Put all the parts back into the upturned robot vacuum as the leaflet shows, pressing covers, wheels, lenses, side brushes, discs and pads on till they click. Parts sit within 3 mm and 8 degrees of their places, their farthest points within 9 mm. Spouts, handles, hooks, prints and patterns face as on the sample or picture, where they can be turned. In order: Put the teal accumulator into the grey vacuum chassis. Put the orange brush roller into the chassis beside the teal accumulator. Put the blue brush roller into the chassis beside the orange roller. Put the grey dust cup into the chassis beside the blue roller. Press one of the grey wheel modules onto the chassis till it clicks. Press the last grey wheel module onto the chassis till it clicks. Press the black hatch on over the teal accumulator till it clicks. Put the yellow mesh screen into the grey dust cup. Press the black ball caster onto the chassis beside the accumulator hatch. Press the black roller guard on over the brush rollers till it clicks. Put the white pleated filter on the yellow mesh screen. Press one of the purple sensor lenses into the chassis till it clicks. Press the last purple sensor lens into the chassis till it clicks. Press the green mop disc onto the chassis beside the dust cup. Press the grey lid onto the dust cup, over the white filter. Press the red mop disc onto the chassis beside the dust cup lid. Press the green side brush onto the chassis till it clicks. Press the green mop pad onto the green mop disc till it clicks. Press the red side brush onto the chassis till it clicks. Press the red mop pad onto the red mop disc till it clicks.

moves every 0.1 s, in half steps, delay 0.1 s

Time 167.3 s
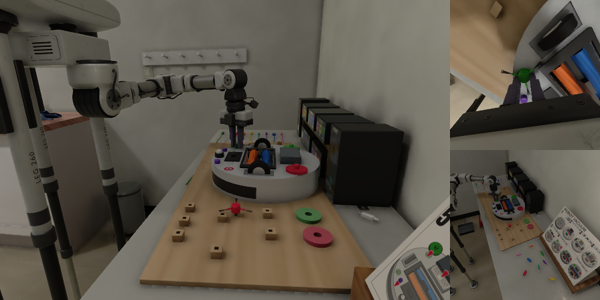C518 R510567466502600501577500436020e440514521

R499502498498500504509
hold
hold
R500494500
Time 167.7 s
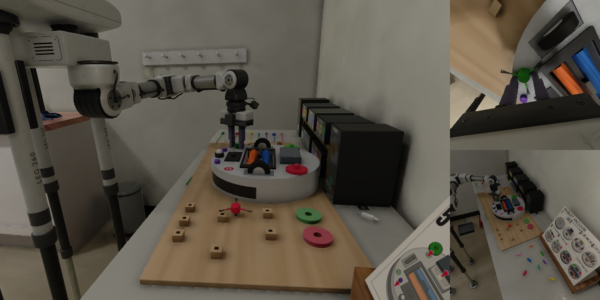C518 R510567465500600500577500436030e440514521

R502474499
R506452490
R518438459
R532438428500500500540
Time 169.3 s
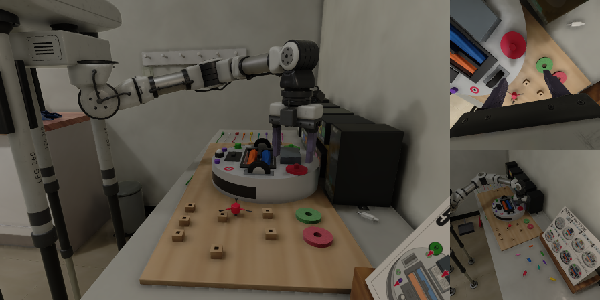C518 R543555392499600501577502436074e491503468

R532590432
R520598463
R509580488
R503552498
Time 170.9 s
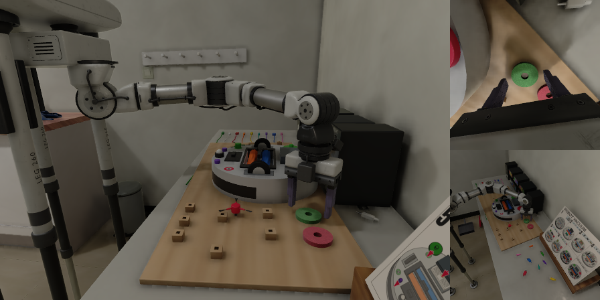C518 R549582380499600501577501436074e497517452

R500516500
R500510500
hold
hold
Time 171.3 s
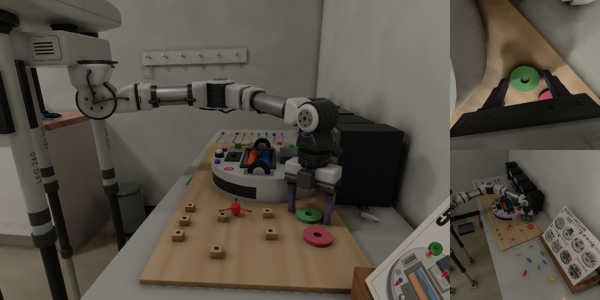C518 R549585380499600501577501436074e497518452

R500500500500500500497
hold
hold
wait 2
R500500500500500500497
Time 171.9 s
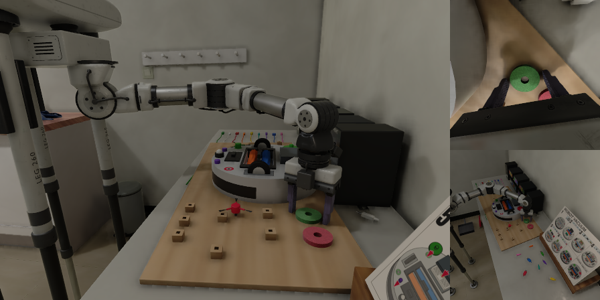C518 R549585380499600501577501436071e497518452

hold
R500500500500500500497
hold
R500500500500500500497
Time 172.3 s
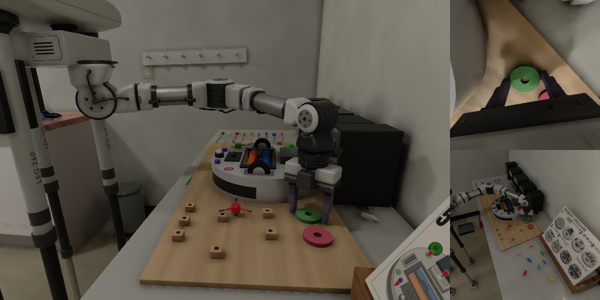C518 R549585380499600501577501436065e497518452

hold
R500500500500500500497
hold
R500500500500500500497
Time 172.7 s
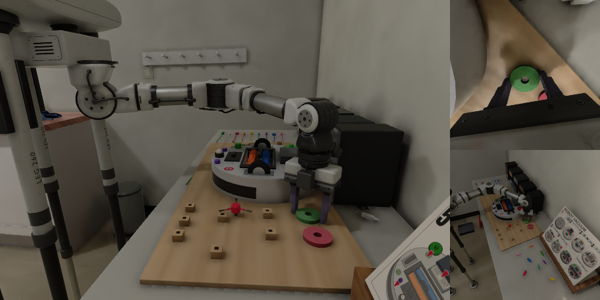C518 R549585380499600501577501436059e497518452

hold
R500500500500500500497
hold
hold
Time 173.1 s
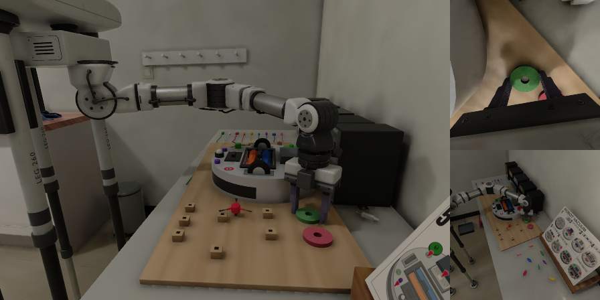C518 R549585380499600501577501436057e497518452

R500500500500500500508
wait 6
R500486500
R501470502
R500448504
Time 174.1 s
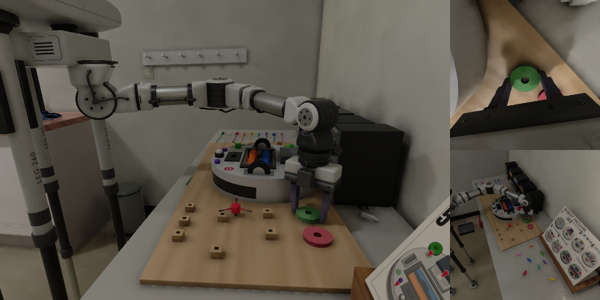C518 R549583380499600501577501436058e497518452

R500430512
R503412528
R505404551
R508416577
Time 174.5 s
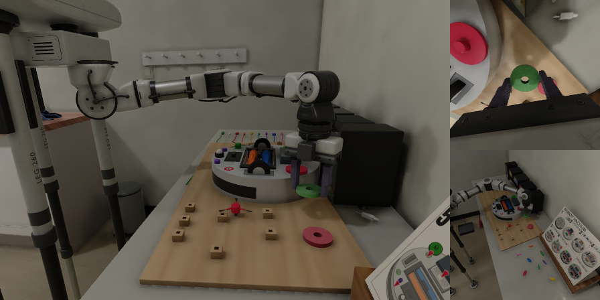C518 R549568384500600501577501436058e497511454

R511436596e477476567
R512460609
R514480617
R513492620
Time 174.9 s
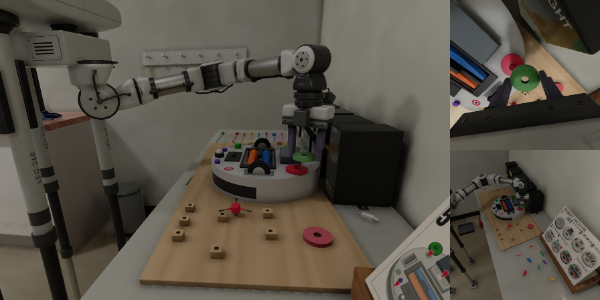C518 R551555405500600500577501436058e492505468

R513498620
R513500620
R514502622
R514502622
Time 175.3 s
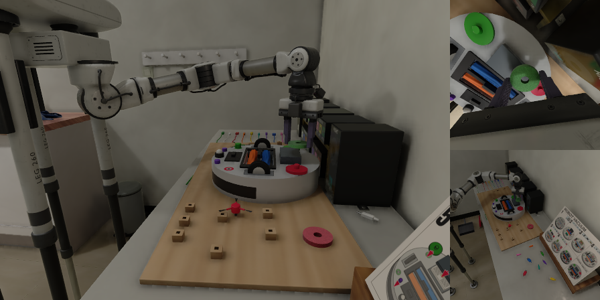C518 R554555430499600500577501436058e485505483

R512504618
R512512607
R509522590
R507528554
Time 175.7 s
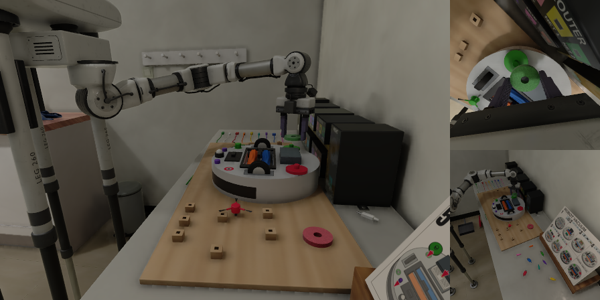C518 R556557454499600500577501436058e478506493

R503528521
R501518502
hold
hold
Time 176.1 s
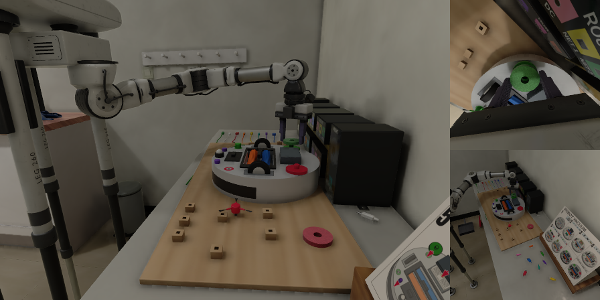C518 R557561458499600501577501436058e476508495

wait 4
R500504500
R499506498
R499510498
R500512500
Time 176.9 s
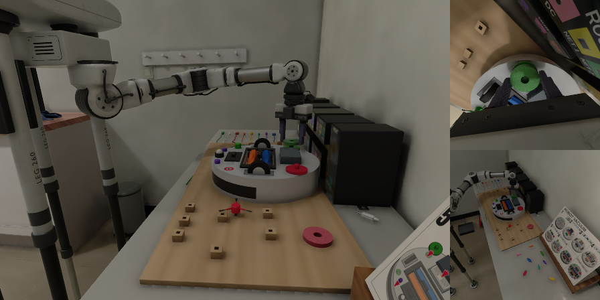C518 R557562458499600501577501436058e476509496

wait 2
R500500500
hold
R500502500
R500506500
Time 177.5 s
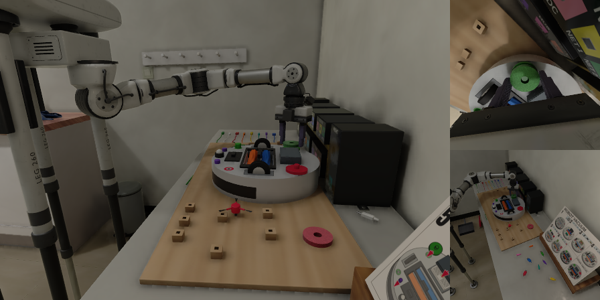C518 R556563458499600501577501436058e476509496

R500512500500500500510
R500510500500500500509
hold
hold
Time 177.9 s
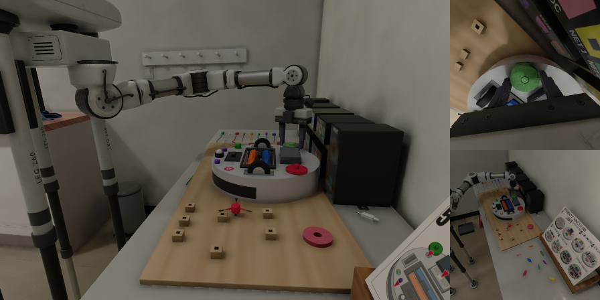C518 R556565458499600501577501436066e476510496

R500498500
R500494500
R501488502
R501486502
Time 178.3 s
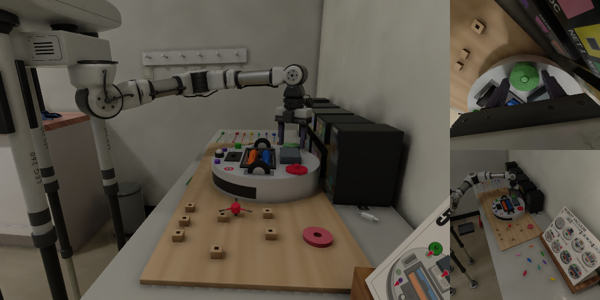C518 R556564458499600501577501436067e476510496

R500486500
hold
hold
R500500500500500500467
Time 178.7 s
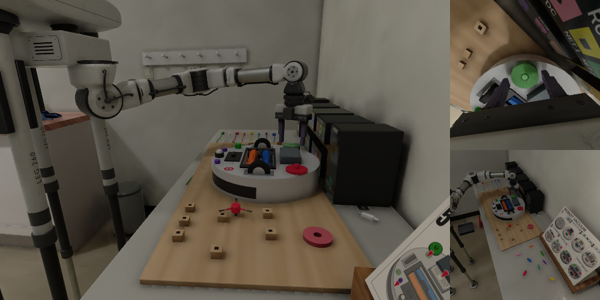C518 R557562458499600501577501436067e476509496

hold
hold
hold
hold
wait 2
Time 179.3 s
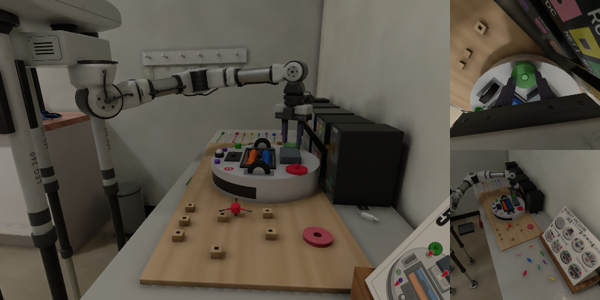C518 R557562458499600501577501436034e476509496

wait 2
R500504500
R500510500
R500520500
R500526500
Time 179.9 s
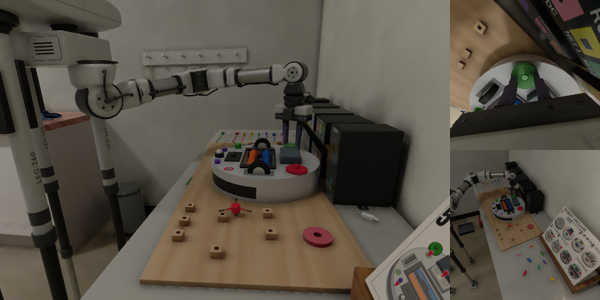C518 R557563458499600501577501436034e476509496

R500538500
R500548500
R500548500
hold
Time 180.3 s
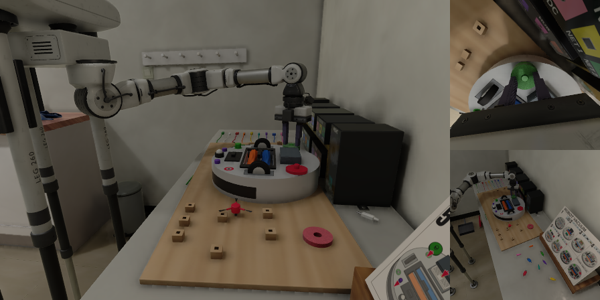C518 R557563458501600501577500436033e476510496

hold
R500524500
R499500498
R494480494
R487464482500502500500
